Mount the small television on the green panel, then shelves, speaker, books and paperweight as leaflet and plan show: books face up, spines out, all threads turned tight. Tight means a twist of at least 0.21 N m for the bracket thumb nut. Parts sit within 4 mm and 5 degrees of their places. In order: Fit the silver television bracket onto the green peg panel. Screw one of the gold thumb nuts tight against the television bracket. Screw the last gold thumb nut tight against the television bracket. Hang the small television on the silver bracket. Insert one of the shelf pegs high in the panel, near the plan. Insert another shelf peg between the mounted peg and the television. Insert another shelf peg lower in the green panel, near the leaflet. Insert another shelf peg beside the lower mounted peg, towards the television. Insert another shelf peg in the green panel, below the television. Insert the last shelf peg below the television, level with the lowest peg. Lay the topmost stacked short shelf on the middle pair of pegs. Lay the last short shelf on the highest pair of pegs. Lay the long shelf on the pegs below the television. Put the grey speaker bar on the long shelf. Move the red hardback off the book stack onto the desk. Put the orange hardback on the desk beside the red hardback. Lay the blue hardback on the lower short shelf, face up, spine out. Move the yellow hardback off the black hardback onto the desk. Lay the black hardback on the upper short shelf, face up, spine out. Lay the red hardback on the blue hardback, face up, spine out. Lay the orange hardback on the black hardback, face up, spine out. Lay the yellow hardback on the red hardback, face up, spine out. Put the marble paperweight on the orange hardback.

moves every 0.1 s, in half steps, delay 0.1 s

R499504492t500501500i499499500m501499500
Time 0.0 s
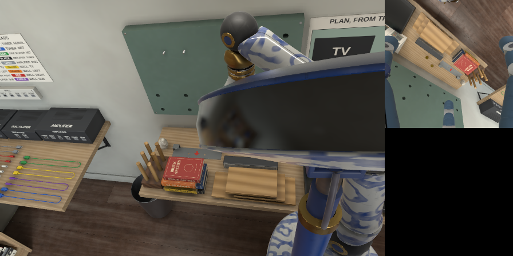C547 R515637374500600501400500502142t500418647i571541647m429541647e567613313

R487500492t500502500i496497501m504497501
Rt500520506i482490505m506497501
Rt500526507i482490505m506497501
Rt500526506i482490504m506497501
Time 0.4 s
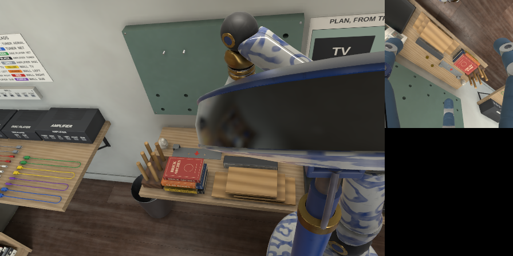C547 R514637374500600501400500502129t500429650i561535650m434538648e567613313

Rt500527503i482490502m506497501
Rt500527500i482490501m506497500
Rt500526498i482490499m505497500
Rt500522496i482490498m505497499
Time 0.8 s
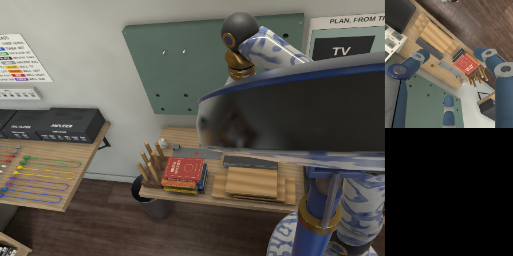C547 R514637374500600501400500502084t500464654i540523653m441534648e567613313

Rt500518495i483490497m505497500
Rt500514494i485491497m505497499
Ri486492497m505497499
Ri488493497m505497499
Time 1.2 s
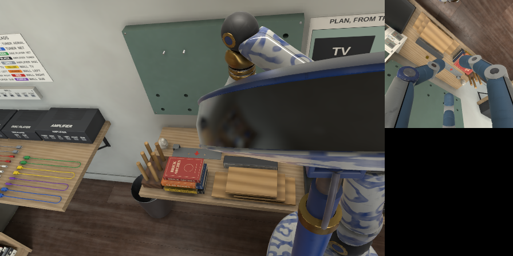C547 R514637374500600501400500502049t500486648i520512650m447531648e567613313

Rm503498499
hold
R495502491
R494504489
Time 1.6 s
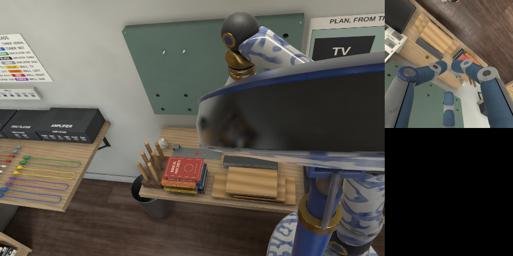C547 R514637374500600501400500502038t500488647i511506647m451528647e567613313

hold
hold
hold
B500501500
B500504499
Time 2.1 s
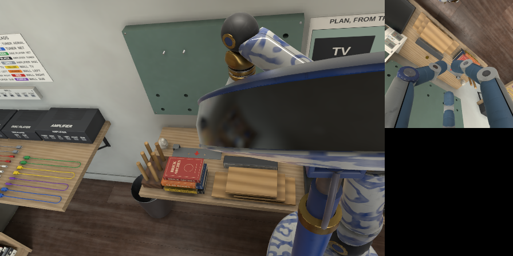C547 R514637374500600501400500502037t500488647i510506647m452528647e567613312

B500509498
B501514497
B501519496
B501523495
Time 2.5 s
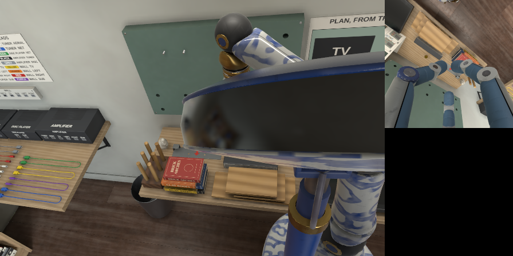C547 R510637374500600501400500503037t500488647i510506647m452528647e564613313

B501528494
B501532493
B501536493
B500539493
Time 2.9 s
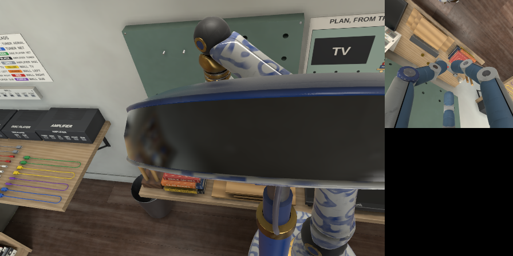C547 R498636372500600502400500505037t500488647i510506647m451528647e552613314

B500543492
R506520570 B504547489
R501504516 B503549489
B501551490
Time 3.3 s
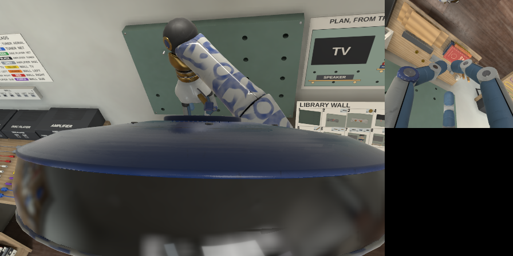C547 R481638380500600500400500508037t500488647i510506647m451528647e529614323

B501553489
B502554488
B502555488
R501498494 B502555489
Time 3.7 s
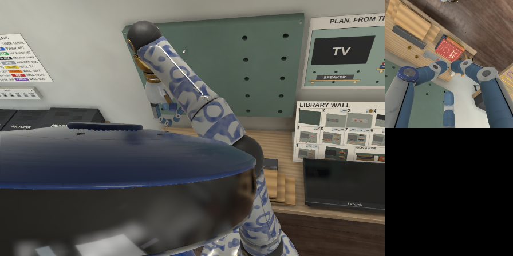C547 R461637384500600500401500511037t500488647i510506647m451528647e507614326

B502555489
B502554488
B502553489
B502551490
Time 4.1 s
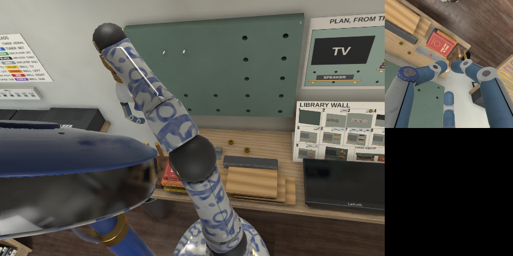C547 R440637389500600500401500514037t500488647i510506647m451528647e484614330

B502550490
B502547490
B502544490
B502541491
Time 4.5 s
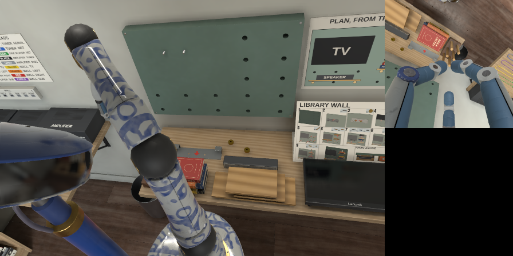C547 R422637394500600500401500517037t500488647i510506647m451528647e464614334

B501537492
B501533493
B501529494
B501525495
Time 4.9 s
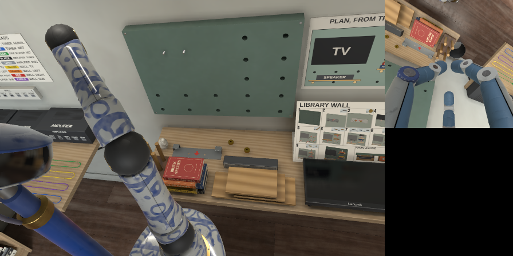C547 R409637399500600500402500520037t500488647i510506647m451528647e448614338

B501520496
B500515497
B500510498
B500506499
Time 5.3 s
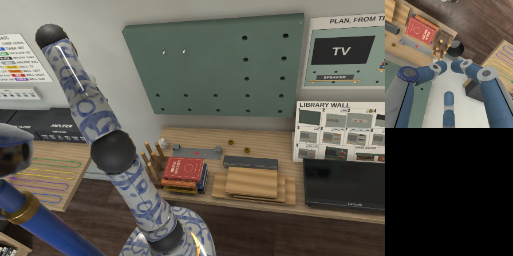C547 R402637401500600500402500521037t500488647i510506647m451528647e440614340

hold
hold
hold
hold
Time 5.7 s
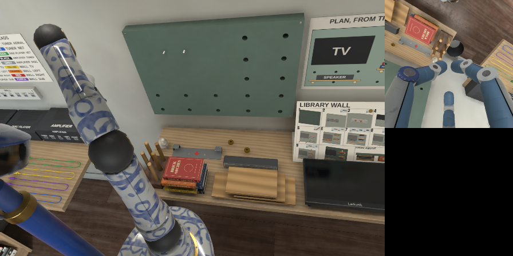C547 R401637401500600500402500521037t500488647i510506647m451528647e439614340

R503504501
R516522510504498499500
R530542522509496497500
R544560530516492497500
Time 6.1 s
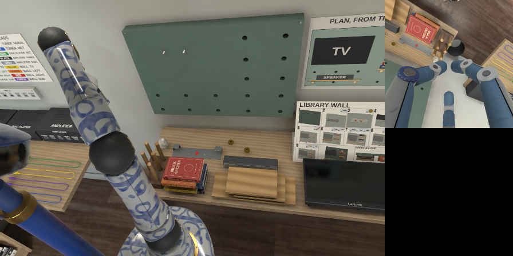C547 R404641403500600502402500520037t500488647i510506647m451528647e440614339

R552572535518490496500
R559578537519492494500
R560582541519492494500
R558582542519490494500
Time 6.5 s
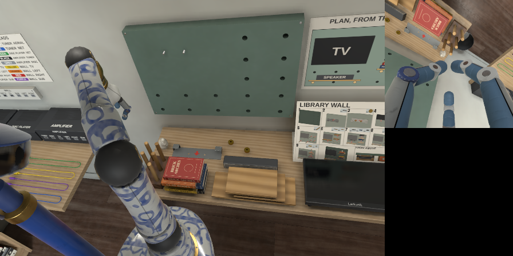C547 R415657412503599515401501514037t500488647i510506647m451528647e445613331

R560582541521490493500
R557582540521492493500
R559584539521492493500
R557584540520490491500
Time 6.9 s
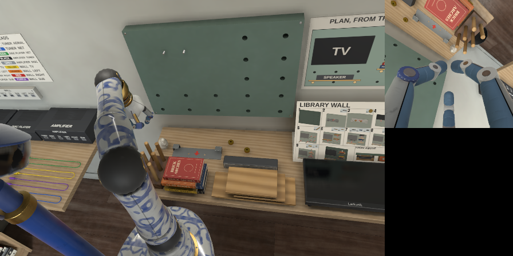C547 R428675421506596529400504508037t500488647i510506647m451528647e448613326

R557582540520490491500
R555580539518492492500
R554578537518492492500
R549570532517494494500
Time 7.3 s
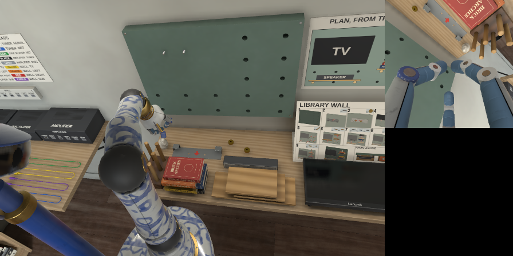C547 R440693430509590542400509502037t500488647i510506647m451528647e448613327

R541558529515494495500
R533546523513496494500
R525536517509496495500
R514518510
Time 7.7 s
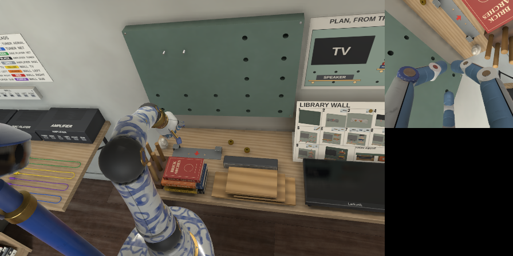C547 R448705436511586550401513500037t500488647i510506647m451528647e447613332

hold
R500500500
hold
hold
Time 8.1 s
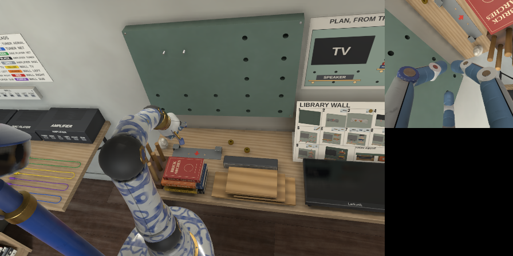C547 R449706437511585552401514499037t500488647i510506647m451528647e447613334

R498500501501502502500
R494504502503506508500
R487510506503512516500
R480514511503520522500
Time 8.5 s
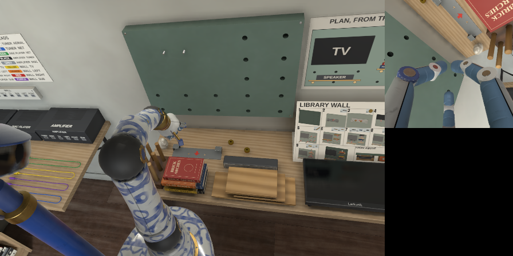C547 R448707438510585552401510502037t500488647i510506647m451528647e447613334

R475516515503528528500
R470520518504534537500
R470522523506542544500
R471524528506550551500
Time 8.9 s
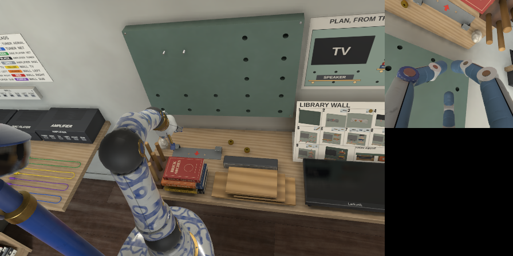C547 R442711441501585553404486525037t500488647i510506647m451528647e445613339

R475526533508558554500
R483526537506566557500e504508543
R496528539506576561500
R509530539506584563500
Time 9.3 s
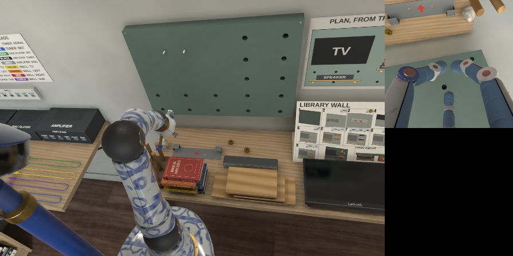C547 R438717449493581558439451562037t500488647i510506647m451528647e444615347

R523536537506592563500
R537540530504600564500
R554542522502608565500e525520544
R567544511502616565500e533520542
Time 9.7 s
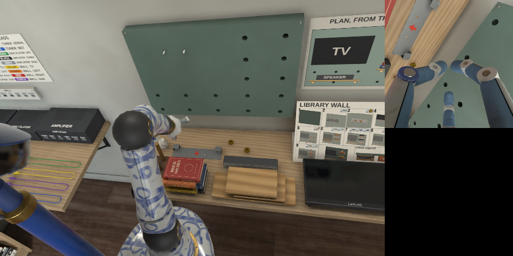C547 R444725457500577564520438576037t500488647i510506647m451528647e447618358

R578542499503624566500e537518536
R583536491506634568500e539518529
R583532483506640570500e541516522
R578526476510642568500e540514514
